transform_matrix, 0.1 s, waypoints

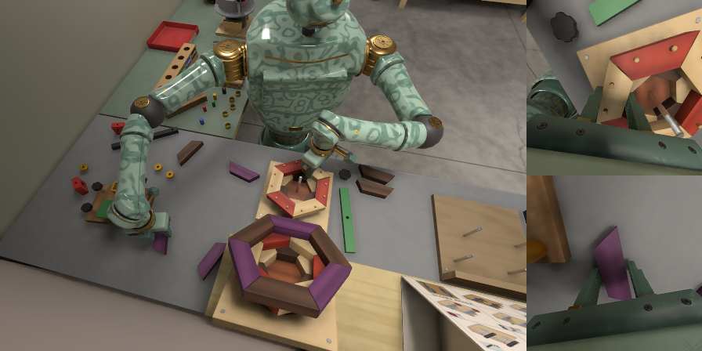R 604 -477 22, -1 0 -100, -5 100 0, 44. L 433 18 89, 0 -1 -100, 69 -72 1, 36. Base. Camera 852 -160 790, -50 2 -87, 4 100 -1
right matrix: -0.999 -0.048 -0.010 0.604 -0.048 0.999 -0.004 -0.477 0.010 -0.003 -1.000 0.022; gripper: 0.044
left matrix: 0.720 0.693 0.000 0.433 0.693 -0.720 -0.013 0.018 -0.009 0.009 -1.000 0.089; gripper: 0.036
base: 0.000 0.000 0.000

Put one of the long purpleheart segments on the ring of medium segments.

right matrix: -0.999 -0.047 -0.009 0.604 -0.047 0.999 -0.001 -0.477 0.009 -0.001 -1.000 0.022; gripper: 0.027
left matrix: 0.724 0.690 0.000 0.433 0.690 -0.724 -0.006 0.018 -0.004 0.004 -1.000 0.079; gripper: 0.027
base: -0.001 0.000 0.000
